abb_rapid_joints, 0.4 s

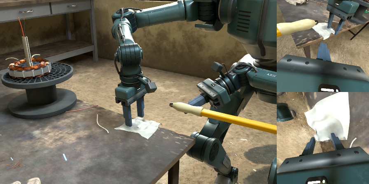R joints 75 54 -88 99 83 -85 -46, 448 -271 16, -8 -1 -100, 100 1 -8, 53. L joints 63 9 -107 118 -7 -75 86, 360 -137 47, 70 -56 -45, -64 -77 -2, 0. Torso joints 125. Camera 1075 221 432, -74 -56 -38, -60 80 -2
T_ROB_R: MoveAbsJ [75.4,53.8,-88.1,98.6,82.9,-85.0,-45.6], vmax, fine, tool0;
T_ROB_R: g_MoveTo 53.3;
T_ROB_L: MoveAbsJ [63.2,8.9,-107.0,117.8,-7.1,-74.8,86.5], vmax, fine, tool0;
T_ROB_L: g_MoveTo 0.0;
Set_torso [125.1];

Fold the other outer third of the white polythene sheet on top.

T_ROB_R: MoveAbsJ [75.7,55.7,-87.3,107.2,79.6,-83.8,-38.8], vmax, fine, tool0;
T_ROB_R: g_MoveTo 82.2;
T_ROB_L: MoveAbsJ [63.2,8.8,-107.0,117.8,-7.1,-75.1,86.6], vmax, fine, tool0;
T_ROB_L: g_MoveTo 0.5;
